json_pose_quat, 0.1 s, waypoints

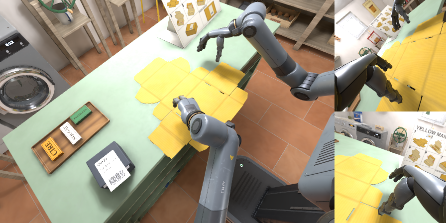R 597 -217 89, 4 36 -93, 100 -8 1, 86, tips 17 -4 124, 28 98 124, 6 99 125, -17 99 121. L 486 93 70, 24 0 -97, -79 58 -20, 82, tips 17 4 124, 28 -94 127, 6 -95 124, -17 -96 121. Base. Camera 311 339 646, 37 -32 -87, -75 -65 -8
{"right": {"position": [0.597, -0.217, 0.089], "rotation": [0.119, -0.722, -0.668, -0.137], "gripper": 0.086, "thumb": [0.017, -0.004, 0.124], "index": [0.028, 0.098, 0.124], "middle": [0.006, 0.099, 0.125], "ring": [-0.017, 0.099, 0.121]}, "left": {"position": [0.486, 0.093, 0.070], "rotation": [0.108, -0.456, 0.881, -0.056], "gripper": 0.082, "thumb": [0.017, 0.004, 0.124], "index": [0.028, -0.094, 0.127], "middle": [0.006, -0.095, 0.124], "ring": [-0.017, -0.096, 0.121]}, "base": [0.000, 0.000, 0.000]}

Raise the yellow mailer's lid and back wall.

{"right": {"position": [0.602, -0.220, 0.093], "rotation": [0.194, -0.715, -0.652, -0.162], "gripper": 0.088, "thumb": [0.017, -0.005, 0.123], "index": [0.028, 0.099, 0.124], "ring": [-0.018, 0.099, 0.121]}, "left": {"position": [0.478, 0.080, 0.070], "rotation": [0.116, -0.417, 0.900, -0.056], "thumb": [0.017, 0.002, 0.123], "index": [0.029, -0.100, 0.125], "ring": [-0.017, -0.095, 0.121]}}
